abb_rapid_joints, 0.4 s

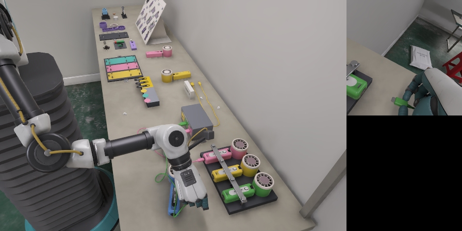R joints 3 44 80 5 -79 107, 379 -633 66, 24 -5 -97, -24 -97 -1, 2, tips 17 34 106, 18 57 108, 6 45 63, -11 43 56, -22 42 51. Torso joints 410. Base. Camera 106 -903 729, 40 64 -66, 85 -52 1
MoveAbsJ [2.5,43.7,80.0,5.2,-79.1,107.2], vmax, fine, tool0;
g_MoveTo 1.8;
Set_thumb [17.4,34.1,106.0];
Set_index [18.4,57.1,107.9];
Set_middle [6.3,44.8,63.4];
Set_ring [-10.5,43.2,56.0];
Set_little [-21.9,41.9,51.0];
Set_torso [410.3];
Set_base [0.0,0.0,0.0];

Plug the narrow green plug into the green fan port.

MoveAbsJ [14.8,36.1,62.0,-3.4,-70.4,102.4], vmax, fine, tool0;
g_MoveTo 0.0;
Set_thumb [18.3,42.2,102.0];
Set_index [20.4,48.1,102.9];
Set_middle [6.3,44.8,62.5];
Set_ring [-10.8,43.5,55.9];
Set_little [-21.5,41.9,50.9];
Set_base [-0.1,0.0,0.0];
